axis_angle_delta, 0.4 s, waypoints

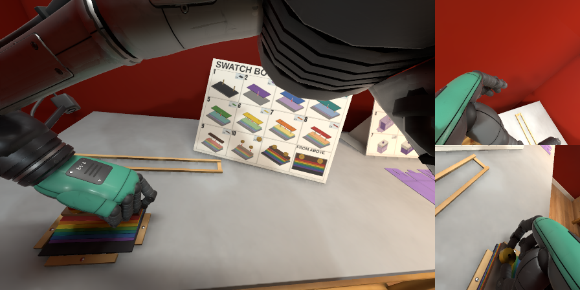R 448 49 26, 0 0 -100, -22 -97 0, 12, tips 15 28 106, 18 65 108, 7 45 62, -10 43 56, -22 42 51. L 237 330 386, 80 -48 -36, -48 -87 10, 96, tips 15 12 123, 21 -106 124, 4 -106 125, -13 -107 122, -28 -104 102. Base. Head -20 14. Camera 257 -31 306, 75 -33 -57, -32 -94 13

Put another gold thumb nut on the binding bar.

right position: 0.1 -0.1 0.1; rotation: 0.11 0.06 -0.99 1.8; gripper: 1.7; thumb: 0.0 -0.4 0.0; index: 0.0 0.3 0.0; middle: 0.0 0.0 0.1; ring: -0.1 -0.1 0.1; little: 0.1 0.0 0.1
left position: 0.1 -0.1 0.0; rotation: 0.25 0.72 -0.65 0.1
base: 0.0 0.0 0.0
head: 0.2 0.0
